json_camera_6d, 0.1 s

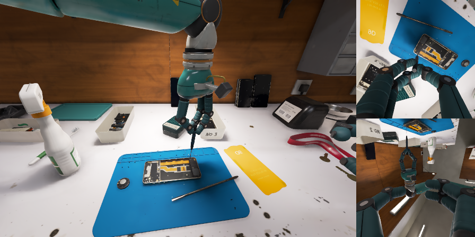R 220 34 180, -87 -23 43, -49 42 -76, 33, tips 0 -26 130, 12 25 131, -12 24 131. L 40 24 342, 0 88 48, -83 27 -49, 0, tips 0 9 145, 12 -7 147, -12 3 143. Base. Head -1 29. Camera 1047, 0 -88 -48
{"right": {"position": [0.220, 0.034, 0.180], "rotation": [0.004, 0.877, 0.481, -0.490, 0.421, -0.763], "gripper": 0.033, "thumb": [0.000, -0.026, 0.130], "index": [0.012, 0.025, 0.131], "middle": [-0.012, 0.024, 0.131]}, "left": {"position": [0.040, 0.024, 0.342], "rotation": [0.556, 0.396, -0.731, -0.831, 0.268, -0.487], "gripper": 0.000, "thumb": [0.000, 0.009, 0.145], "index": [0.012, -0.007, 0.147], "middle": [-0.012, 0.003, 0.143]}, "base": [0.000, 0.000, 0.000], "head": [-0.010, 0.498]}

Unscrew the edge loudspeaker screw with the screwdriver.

{"right": {"position": [0.220, 0.034, 0.180], "rotation": [0.004, 0.877, 0.481, -0.490, 0.421, -0.763], "gripper": 0.034, "thumb": [0.000, -0.026, 0.130], "index": [0.012, 0.025, 0.131], "middle": [-0.012, 0.025, 0.131]}, "left": {"position": [0.040, 0.021, 0.340], "rotation": [0.556, 0.397, -0.730, -0.831, 0.268, -0.487], "gripper": 0.000, "thumb": [0.000, -0.004, 0.140], "index": [0.012, 0.010, 0.139], "middle": [-0.012, 0.006, 0.142]}, "base": [0.000, 0.000, 0.000], "head": [-0.010, 0.495]}
